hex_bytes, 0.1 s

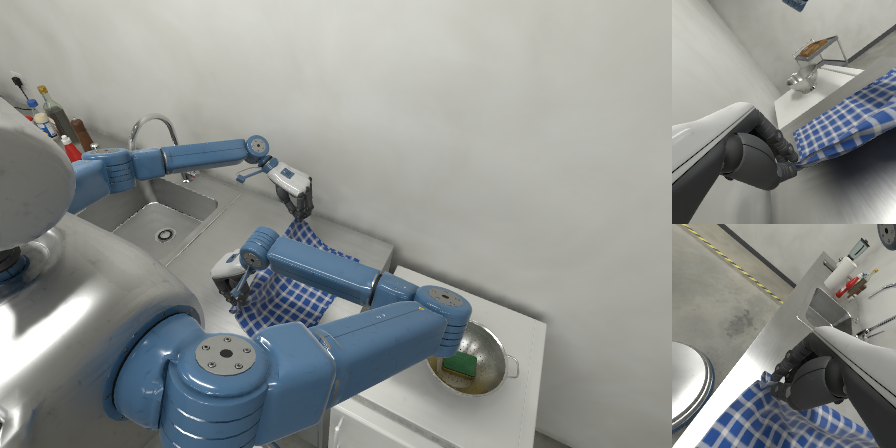R -251 956 610, 10 99 -5, -89 12 44, 0, tips 26 57 177, 36 77 179, 8 66 176, -15 60 80, -31 60 72. L -95 953 958, 23 97 -12, -87 26 43, 0, tips 22 -51 178, 36 -69 178, 12 -71 179, -14 -61 79, -31 -59 72. Camera 1149, 2 72 69, 100 -3 0

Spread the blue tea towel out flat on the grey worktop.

8018C486B81D804800FFF8008008008008008008008008008008008008008008008048DB84C84F8097FFFFF800800800800800800800800800800800800800800800
